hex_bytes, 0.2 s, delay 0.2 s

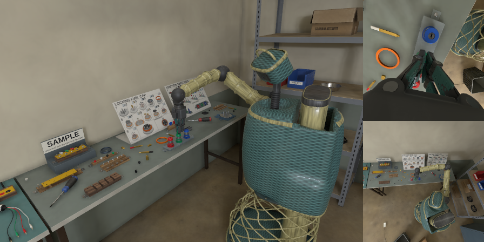R -45 643 1389, 0 100 0, 74 0 -67, 4. Base. Camera 735, -2 39 92, 100 6 0

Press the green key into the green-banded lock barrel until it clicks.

8047FE8037FD813801D68800800800
